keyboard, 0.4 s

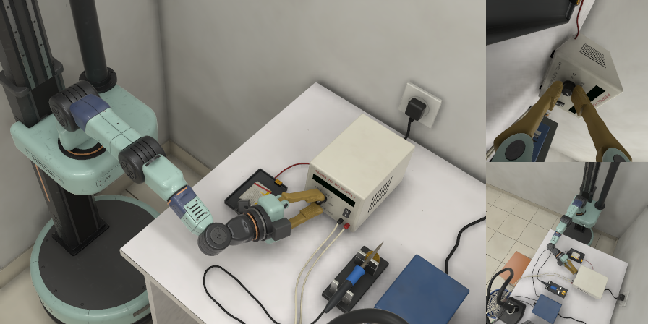R 177 997 693, 87 14 48, 0 -96 28, 17. Camera 1050, 3 78 62, 100 -4 0

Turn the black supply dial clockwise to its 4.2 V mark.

> a3 s2 z11
